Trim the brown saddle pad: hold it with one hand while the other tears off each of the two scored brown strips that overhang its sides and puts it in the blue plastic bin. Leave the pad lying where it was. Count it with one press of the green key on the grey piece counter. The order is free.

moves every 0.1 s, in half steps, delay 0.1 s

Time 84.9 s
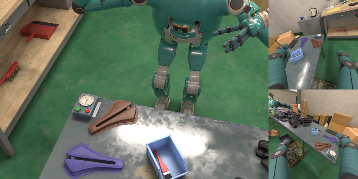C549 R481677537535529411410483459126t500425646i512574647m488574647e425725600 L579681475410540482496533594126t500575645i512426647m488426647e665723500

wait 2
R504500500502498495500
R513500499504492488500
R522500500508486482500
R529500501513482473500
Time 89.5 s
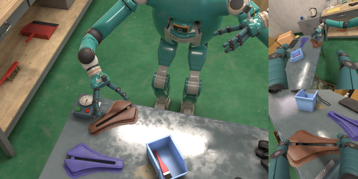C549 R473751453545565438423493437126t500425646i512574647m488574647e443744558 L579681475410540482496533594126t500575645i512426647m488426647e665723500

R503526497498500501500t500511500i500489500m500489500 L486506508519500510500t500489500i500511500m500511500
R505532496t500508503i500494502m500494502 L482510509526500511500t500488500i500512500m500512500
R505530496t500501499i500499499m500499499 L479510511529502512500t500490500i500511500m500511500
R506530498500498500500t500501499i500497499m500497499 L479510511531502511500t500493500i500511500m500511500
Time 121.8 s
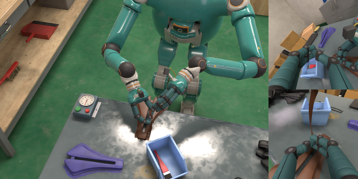C549 R510758434538557427411499454000t500497642i512500645m488500644e466754541 L518724429431530435467567566000t500503645i512498647m488499646e626731487

R497534493t500523484i500481488m500482489 L498490494
R500544500i500481488m500482489 L497490493
R501544502t500522486m500483491 L497482493
R502546504504500500500 L499462492e495468489
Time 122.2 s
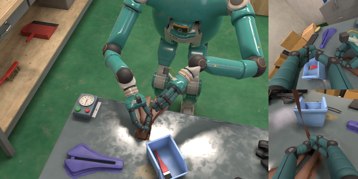C549 R509761431538555426411499454000t500499641i512498644m488496641e467755542 L518720428431530435467567566000t500503645i512498647m488499646e625729487

R500544506 L499440492e494456485
Rt500521486 L497432493e488454486
Ri500482489 L497430493e487456488
L498424494e489454489
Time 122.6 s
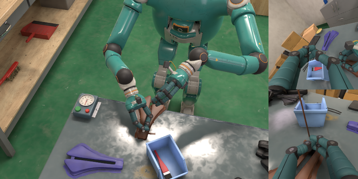C549 R509761431538554425411499454000t500500641i512498644m488494641e467755542 L517708427431532435468567567000t500503645i512498647m488500646e623720484

L497418499
Rt500520487m500492497 L501428502
L498470496
L498488494
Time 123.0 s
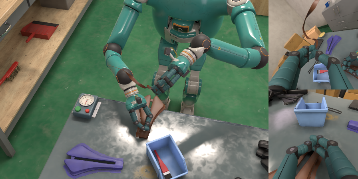C549 R510762431538555425411499454000t500501641i512498644m488490639e468755542 L517694428430530435467568566000t500503645i512498647m488499646e621712482

Rt500515490i500487492m500496499 L498500496
Rt500509495i500492496m500501502
Rt500504498i500496498m500505504
Rt500499500i500499500m500509505
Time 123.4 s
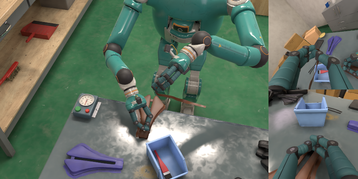C549 R510761431539555426411500454000t500501641i512500645m488491639e468756542 L517692427431530435467567566000t500503645i512498647m488499646e621711482

Rt500494503i500504502m500512507
Rt500495502i500503501 L498506494
Rm500512507 L498506494
Rt500495502
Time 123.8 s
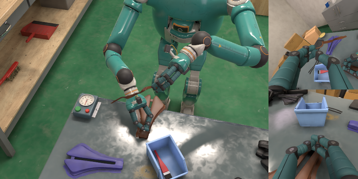C549 R510761431539555426411500454000t500500641i512502646m488491639e468756542 L517693427431530435467567566000t500503645i512498647m488499646e621712482

Ri500502501m500513507 L498504496
Rt500494502
Ri500503501
hold
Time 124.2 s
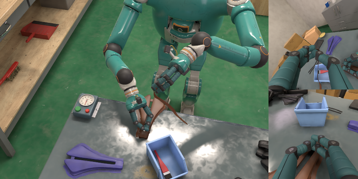C549 R510762431539555426411500454000t500499641i512502646m488491639e468756542 L517693427431530435467567566000t500503645i512498647m488499646e621712482

Rt500494503m500514508
hold
Rt500493503
hold
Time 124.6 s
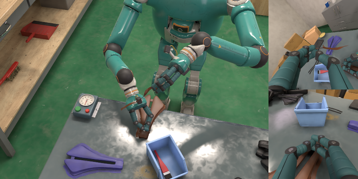C549 R510762431539555426411500454000t500499641i512503646m488491639e468756542 L517693427431530435467567566000t500503645i512498647m488499646e621712482

hold
Ri500504502m500515508
hold
hold
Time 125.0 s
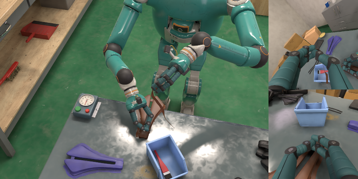C549 R510762431539555426411500454000t500499641i512503646m488491639e468756542 L517693427431530435467567566000t500503645i512498647m488499646e621712482

hold
hold
hold
Ri500501500
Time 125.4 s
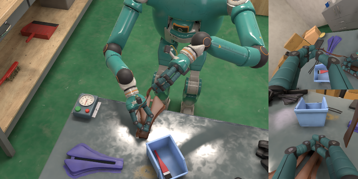C549 R510762431539555426411500454000t500499641i512505647m488491639e468756542 L517693427431530435467567566000t500503645i512498647m488499646e621712482

hold
hold
hold
hold
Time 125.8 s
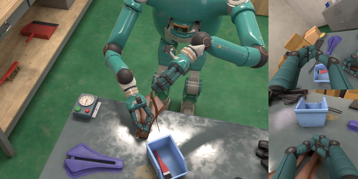C549 R510762431539555426411500454000t500499641i512506647m488491639e468756542 L517693427431530435467567566000t500503645i512498647m488499646e621712482

Ri500499500
hold
hold
hold
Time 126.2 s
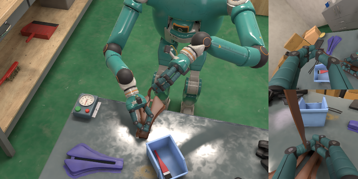C549 R510762431539555426411500454000t500499641i512505647m488491639e468756542 L517693427431530435467567566000t500503645i512498647m488499646e621712482

hold
hold
hold
Ri500499499
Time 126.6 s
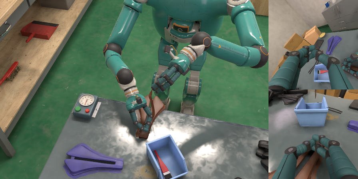C549 R510762431539555426411500454000t500499641i512505647m488491639e468756542 L517693427431530435467567566000t500503645i512498647m488499646e621712482

hold
Rt500493503
hold
hold
